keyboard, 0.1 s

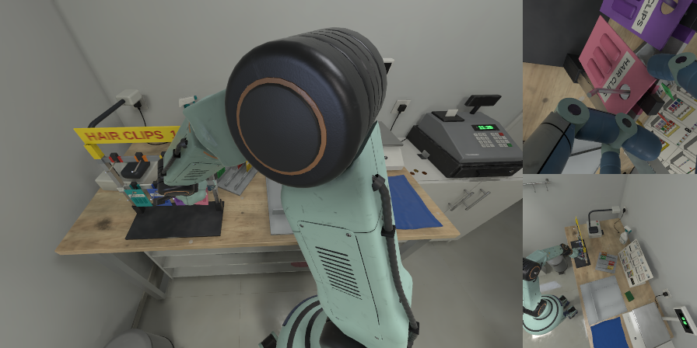R -219 514 419, -13 85 50, 6 -50 86, 59, tips 0 29 103, 36 20 147, -37 22 147. Base. Camera 678, 0 71 71, 100 0 0

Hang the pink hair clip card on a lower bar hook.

> x3 index 4 1 0 middle -4 1 0
